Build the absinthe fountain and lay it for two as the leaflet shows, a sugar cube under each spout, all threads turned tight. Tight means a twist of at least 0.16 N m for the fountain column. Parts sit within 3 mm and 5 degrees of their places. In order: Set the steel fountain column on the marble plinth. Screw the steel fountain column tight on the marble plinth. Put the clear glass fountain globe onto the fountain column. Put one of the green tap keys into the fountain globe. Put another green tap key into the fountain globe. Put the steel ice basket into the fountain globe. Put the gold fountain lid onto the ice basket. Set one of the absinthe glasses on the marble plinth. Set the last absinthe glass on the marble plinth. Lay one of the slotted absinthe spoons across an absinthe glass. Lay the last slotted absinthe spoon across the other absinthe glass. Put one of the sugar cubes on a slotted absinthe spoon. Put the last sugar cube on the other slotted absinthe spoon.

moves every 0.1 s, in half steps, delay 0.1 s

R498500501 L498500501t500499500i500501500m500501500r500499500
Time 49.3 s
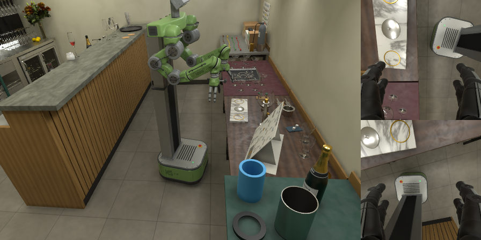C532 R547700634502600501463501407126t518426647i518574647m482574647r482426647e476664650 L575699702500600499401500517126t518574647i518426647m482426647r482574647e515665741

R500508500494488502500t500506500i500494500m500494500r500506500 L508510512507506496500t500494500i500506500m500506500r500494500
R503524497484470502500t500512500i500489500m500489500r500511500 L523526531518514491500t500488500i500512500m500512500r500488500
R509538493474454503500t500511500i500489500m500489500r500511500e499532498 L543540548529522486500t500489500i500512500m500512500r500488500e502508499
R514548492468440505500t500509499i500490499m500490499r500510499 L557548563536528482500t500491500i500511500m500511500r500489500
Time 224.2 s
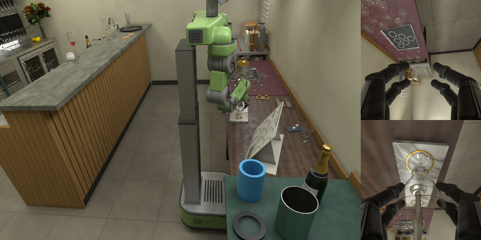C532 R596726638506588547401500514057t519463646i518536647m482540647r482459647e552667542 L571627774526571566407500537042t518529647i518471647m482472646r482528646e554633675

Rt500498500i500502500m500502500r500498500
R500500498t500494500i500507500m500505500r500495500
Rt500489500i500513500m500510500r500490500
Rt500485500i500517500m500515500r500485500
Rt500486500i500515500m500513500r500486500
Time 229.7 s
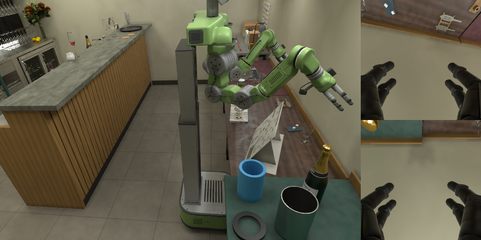C532 R647622454571570490514499599099t519442647i518558647m482558647r482442647e566635496 L673649636563578503496499600100t518558647i518442647m482443647r482557647e578653624

R467464408498540498500 L525556422498540498500
R463468408498540498500 L521560424498540500500
R459474409498538498500 L517564427500538500500
R457480407498536498500 L515566427500538498500
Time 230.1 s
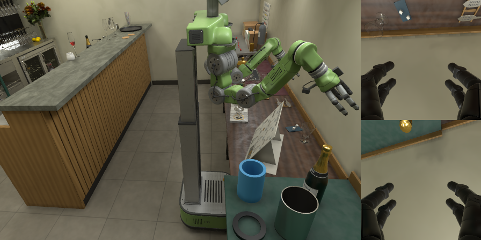C532 R641614433566569469543499590099t519442647i518558647m482558647r482442647e567630490 L679662618561578484526500597100t518558647i518442647m482443647r482557647e578658622

R451488407498536498500 L511570427498540498500
R447494409498534498500 L509572429498540500500
R444502416498530500500 L507574433500538500500
R440508418498526500500 L505576435500538498500
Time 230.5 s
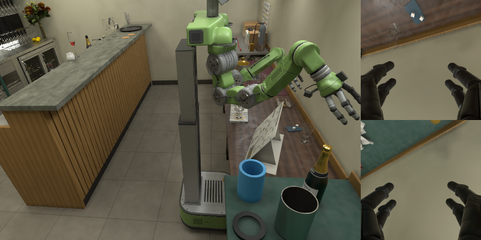C532 R631612412556568453564499576099t519442647i518558647m482558647r482442647e566627483 L682677601554578467552500585100t518558647i518442647m482443647r482557647e579662620

R434520420500522502500 L505576435498538498500
R431528425500520502500 L503578436498538500500
R427534431500516502500 L502580438498536500500
R428542439500512502500 L500580440498536500500
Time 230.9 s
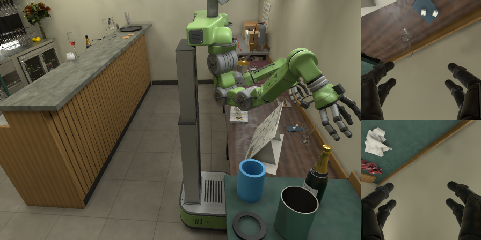C532 R617616394547569445576500564099t519442647i518558647m482558647r482442647e563627476 L683693586543577453574500567100t518558647i518442647m482443647r482557647e582665619

R428544449500508502500 L500574444500534498500
R433544459502504502500 L498568450500532498500
R444540468 L497558460500526500500
R456532479 L498544470498518500500
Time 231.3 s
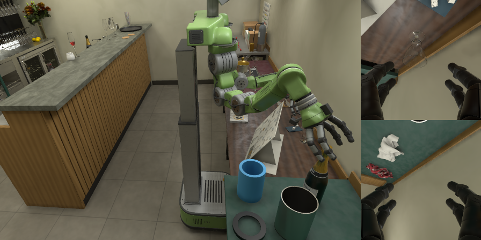C532 R602625381543570443580500560099t519442647i518558647m482558647r482442647e556631473 L683710573529577444589500546100t518558647i518442647m482443647r482557647e588666616

R475516490 L499524484498510500500
R490504501
L498500504
R498496504
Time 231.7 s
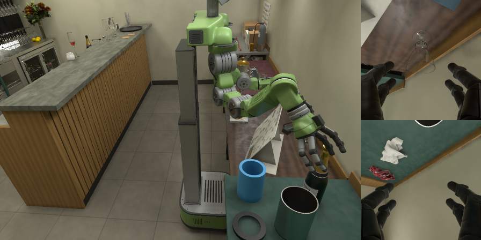C532 R597630378543571443580500560099t519442647i518558647m482558647r482442647e553633472 L683716568524577441593501538100t518558647i518442647m482443647r482557647e592666615

hold
hold
R498498504 L498498504
hold
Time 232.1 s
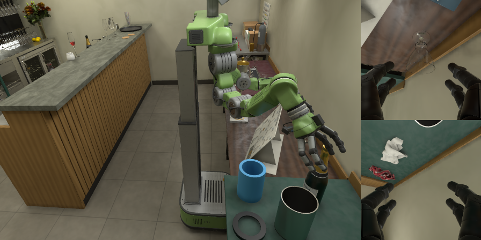C532 R597630378542571443580500560099t519442647i518558647m482558647r482442647e553633472 L683716568524577441592501538100t518558647i518442647m482443647r482557647e591666615

hold
R498496504 L500498504
hold
hold
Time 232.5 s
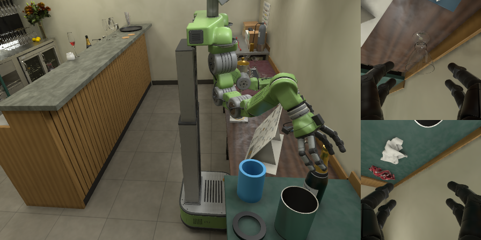C532 R597630378542571443580500560099t519442647i518558647m482558647r482442647e553633472 L684716569524577441592501538100t518558647i518442647m482443647r482557647e592666615

L501516488500502498500
L508534471
L511548463
L513550461
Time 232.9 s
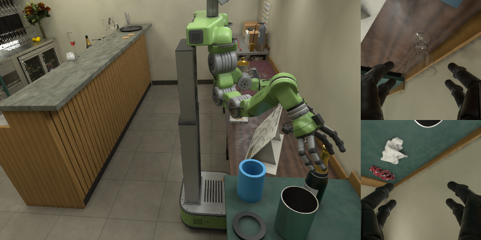C532 R597630378542571443580500560099t519442647i518558647m482558647r482442647e553633472 L685721565524577440593500537100t518558647i518442647m482443647r482557647e593666614

L512548465
L510538471
L505520486
L500504496
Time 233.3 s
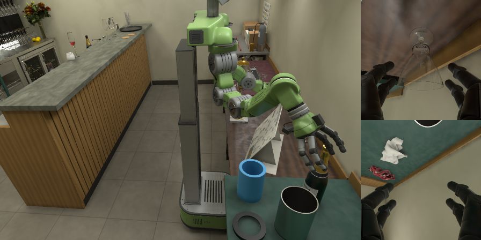C532 R597630378542571443580500560099t519442647i518558647m482558647r482442647e553633472 L688731557524577440593500537100t518558647i518442647m482443647r482557647e599665611

hold
hold
Lt500496500i500502500m500501500r500499500
L498500502t500494500i500504500m500504500r500496500
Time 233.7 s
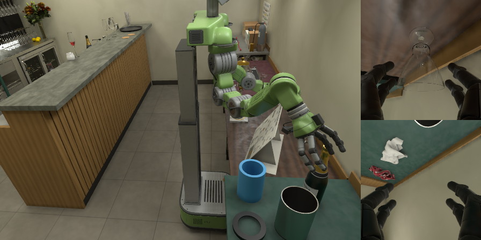C532 R597630378542571443580500560099t519442647i518558647m482558647r482442647e553633472 L688731557524577440593500537099t518558647i518442647m482443647r482557647e599664610

hold
Li500504500m500504500r500496500
Li500504500m500504500r500496500
Li500504500m500504500r500496500
Lt500498500i500504500m500504500r500496500
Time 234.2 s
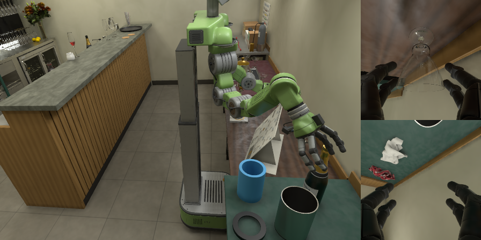C532 R597630378542571443580500560099t519442647i518558647m482558647r482442647e553633472 L688731557524577440593500537088t518552647i518448647m482449647r482551647e599665610

Lt500497500i500504500m500504500r500496500
Li500504500m500504500r500496500
Lt500497500i500505500m500504500r500496500
Lt500497500i500505500m500504500r500496500
Lt500497500i500505500m500504500r500496500
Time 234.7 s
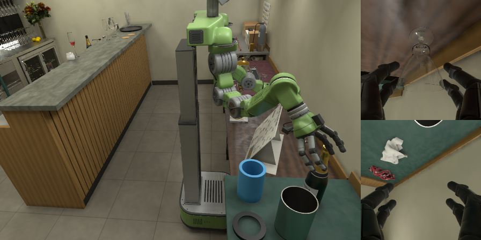C532 R597630378542571443580500560099t519442647i518558647m482558647r482442647e553633472 L688731557524577440593500537080t518549647i518453647m482453647r482547647e599665610

Lt500497500i500505500m500504500r500496500
Lt500497500i500505500m500505500r500495500
Lt500497500i500505500m500505500r500495500
Lt500496500i500505500m500500499r500495500
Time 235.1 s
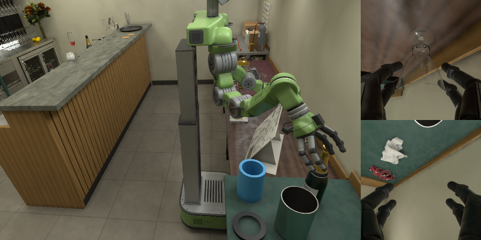C532 R597630378542571443580500560099t519442647i518558647m482558647r482442647e553633472 L688731557524577440593500537070t518545647i518459647m482457647r482543647e599665610

Lt500496500i500505500m500499500r500501500
Lt500495500i500505500
Lt500495500i500501500
Lt500495500
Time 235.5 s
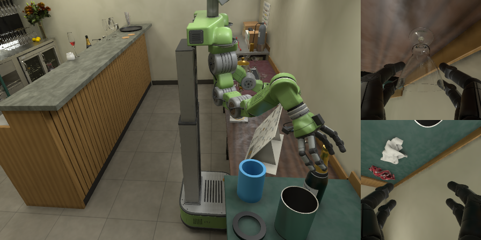C532 R597630378542571443580500560099t519442647i518558647m482558647r482442647e553633472 L688731557524577440593500537061t518540647i518464647m482457647r482542647e599665610

Lt500495500i500499500
Lt500495500
Lt500498499i500504499m500503499r500497499
Lt500494498i500511498m500510499r500490499
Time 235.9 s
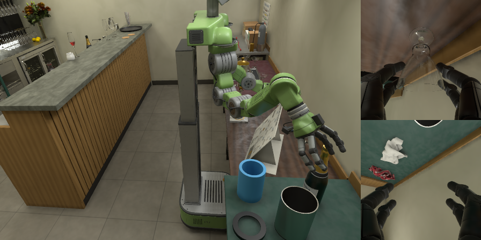C532 R597630378542571443580500560099t519442647i518558647m482558647r482442647e553633472 L688731557524577440593500537056t518535647i518463647m482457647r482543647e599665610

Lt500490498i500518497m500517498r500484498
Lt500488498i500518497m500517498r500483498
hold
Li500516497
hold
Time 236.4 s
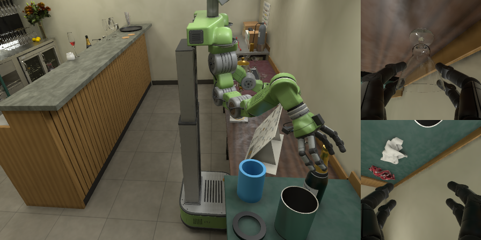C532 R597630378542571443580500560099t519442647i518558647m482558647r482442647e553633472 L688731557524577441593500537052t519534647i518466646m482460646r482540646e599665610

L498494502
L498488502
L498480502
L498476502
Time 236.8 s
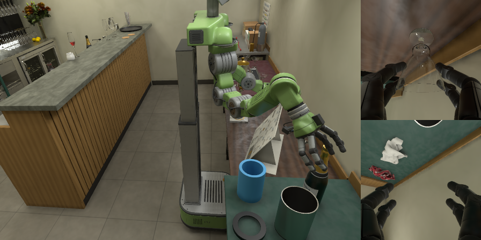C532 R597630378542571443580500560099t519442647i518558647m482558647r482442647e553633472 L688730557524577441593500537052t519534647i518466646m482460646r482540646e599665610

L500470502
L498468502
L498470502
L498478502
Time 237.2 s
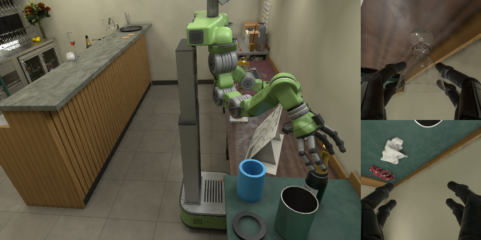C532 R597630378542571443580500560099t519442647i518558647m482558647r482442647e553633472 L688724557524577441593500537052t519534647i518466646m482460646r482540646e598664610

hold
L498494502
hold
hold
L495472516
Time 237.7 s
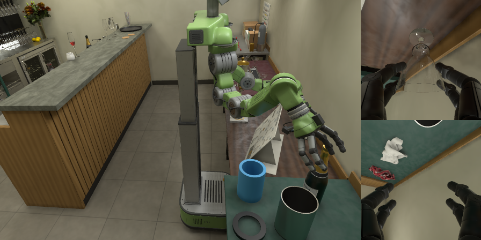C532 R597630378542571443580500560099t519442647i518558647m482558647r482442647e553633472 L688722557524577441593500537052t519534647i518466646m482460646r482540646e597664610

L492444531
L489424541
L485416547
L486408553500500500500
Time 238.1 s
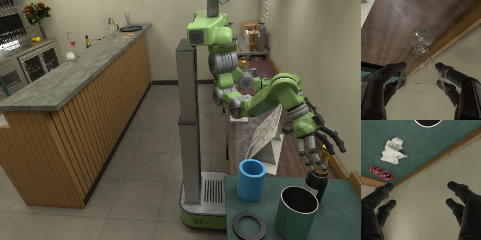C532 R597630378542571443580500560099t519442647i518558647m482558647r482442647e553633472 L687713562524577441593500538052t519534647i518466646m482460646r482540646e595664613

L486406555500498500500
L486406555500498500500
L486406557500498500500
L484406559500496500500
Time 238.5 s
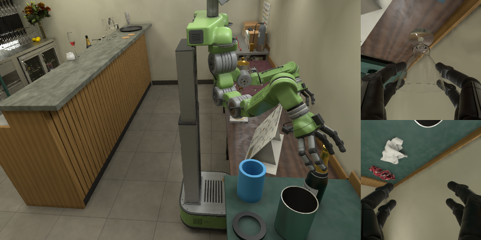C532 R597630378542571443580500560099t519442647i518558647m482558647r482442647e553633472 L684694573526577441592499539052t519534647i518466646m482460646r482540646e592661616

L482410561500494502500
L480410564500494502500
L478412564500494500500
L477414566500492500500
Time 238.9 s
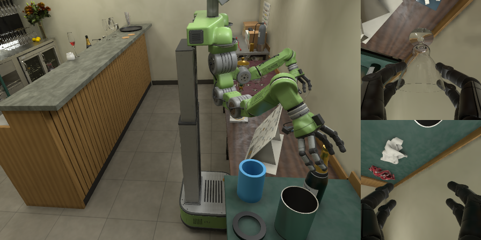C532 R597630378542571443580500560099t519442647i518558647m482558647r482442647e553633472 L680675585528577442590499543052t519534647i518466646m482460646r482540646e592656620

L477416570500490500500
L475420572500488502500
L473422574500486502500
L469426578500482500500
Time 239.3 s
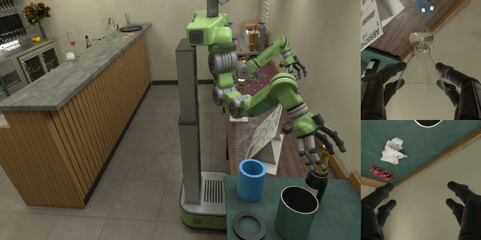C532 R597630378542571443580500560099t519442647i518558647m482558647r482442647e553633472 L676657599532577444587499550052t519534647i518466646m482460646r482540646e590649625

L466434583500478500500
L462444587500474502500
L458454591500470502500e469482520
L454470593500466500500e465498518
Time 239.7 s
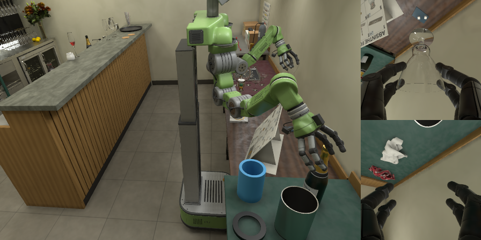C532 R597630378542571443580500560099t519442647i518558647m482558647r482442647e553633472 L669643616541577450578499563052t519534647i518466646m482460646r482540646e585642630

L451484596500462500500
L449494596500464502500
L449498596500466502500
L449502598500468502500
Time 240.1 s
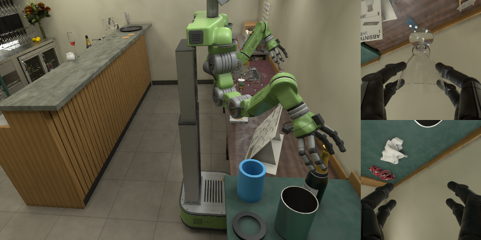C532 R597630378542570443580500560099t519442647i518558647m482558647r482442647e553633472 L660639636552577462559500581052t519534647i518466646m482460646r482540646e577643632

L449504598500472500500
L451506598502476500500
L451508598502478502500
L449508598500480502500
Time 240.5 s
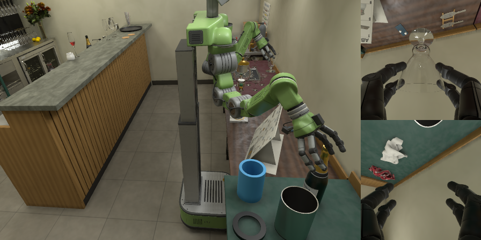C532 R597630378542571443580500560099t519442647i518558647m482558647r482442647e553633472 L649640656559577474541500591052t519534647i518466646m482460646r482540646e570643635

L449510598500482500500
L449510596500484500500
L449512596500484502500
L451512596500486502500
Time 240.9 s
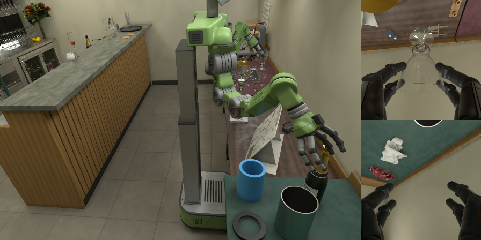C532 R597630378542571443580500560099t519442647i518558647m482558647r482442647e553633472 L639642677561577481529500596052t519534647i518466646m482460646r482540646e567642639

L451512596502488500500
L451512596502488500500
L451514596502490500500
L451512596502492500500
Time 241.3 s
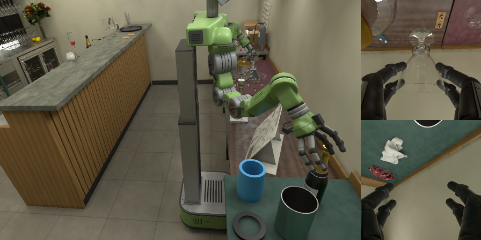C532 R597630378542571443580500560099t519442647i518558647m482558647r482442647e553633472 L629645697562577487520500598052t519534647i518466646m482460646r482540646e565641647

L449514596502492500500
L448518594500492502500
L448522592500492502500
L450532588502492500500
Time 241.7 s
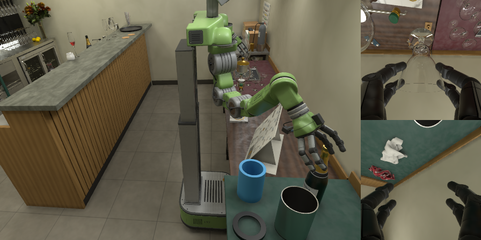C532 R597630379542571443580500560099t519442647i518558647m482558647r482442647e553633472 L619649718563577490515501599052t519534647i518466646m482460646r482540646e563639659

L450544582502492500500
L451560568502494500500
L453572551502494500500
L464588527
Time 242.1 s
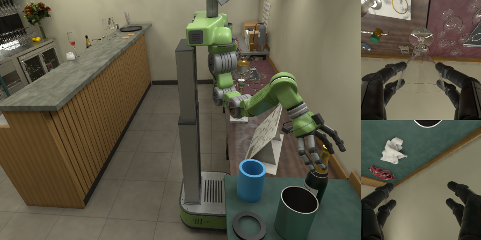C532 R597630379542570443580500560099t519442647i518558647m482558647r482442647e553633472 L608658735563577493511501599052t519534647i518466646m482460646r482540646e560640669

L472596502
L482600479
L491598465
L497594452
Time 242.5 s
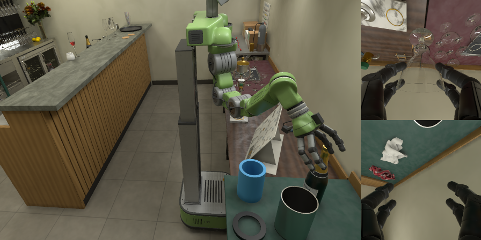C532 R597630379542570443580500560099t519442647i518558647m482558647r482442647e553633472 L602678737563577494509500600052t519534647i518466646m482460646r482540646e557651667

L500588446500502500500
L504586440500504502500
L508582437500504502500
L507580435500504500500
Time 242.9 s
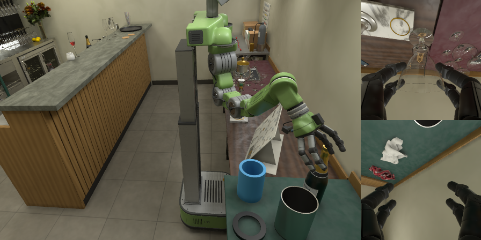C532 R597630379542570443580500560099t519442647i518558647m482558647r482442647e553633472 L602698726563578494510500599052t519534647i518466646m482460646r482540646e557663654

L508576437
L508564443500504500500
L508552449
L505538464
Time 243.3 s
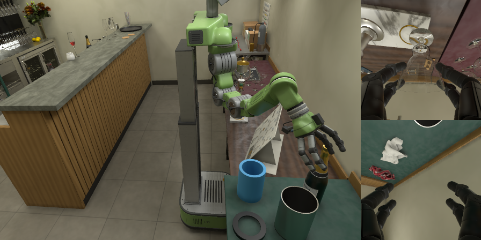C532 R597630378542570443580500560099t519442647i518558647m482558647r482442647e553633472 L605715712562578492513500599052t519534647i518466646m482460646r482540646e556670641

L504528474
L503516486500502498500
L499508492
L498504496
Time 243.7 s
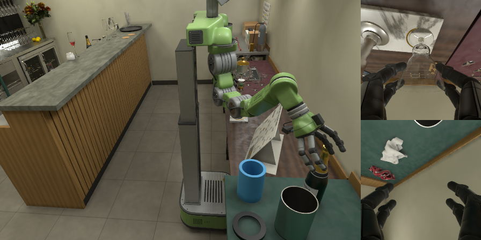C532 R597630378542571443580500560099t519442647i518558647m482558647r482442647e553633472 L606721706562578492514500599052t519534647i518466646m482460646r482540646e556673635

L498504496
hold
hold
hold
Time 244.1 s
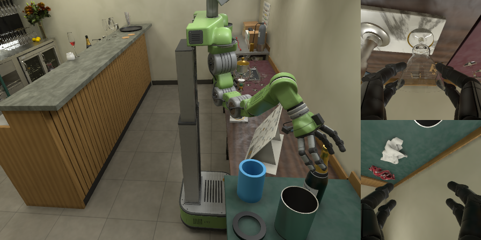C532 R597630378542570443580500560099t519442647i518558647m482558647r482442647e553633472 L606722705563577491514500599052t519534647i518466646m482460646r482540646e556673635

L508500499
L518502499
L522502496500500502500
L520500497
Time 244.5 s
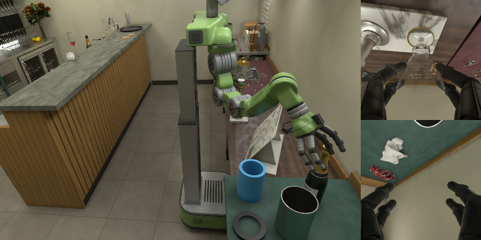C532 R597630378542570443580500560099t519442647i518558647m482558647r482442647e553633472 L608723705562578491514500599052t519534647i518466646m482460646r482540646e556673635

L510504497
L502508500
L498510500
L498508500
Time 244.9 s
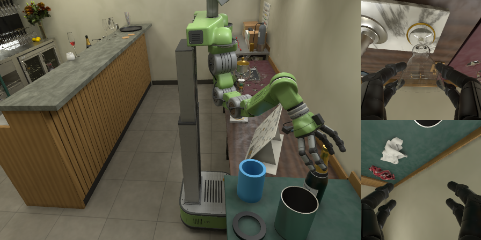C532 R597630378542571443580500560099t519442647i518558647m482558647r482442647e553633472 L611724704562578491514500599052t519534647i518466646m482460646r482540646e557673634

L498506502
L498506502
hold
L498502500
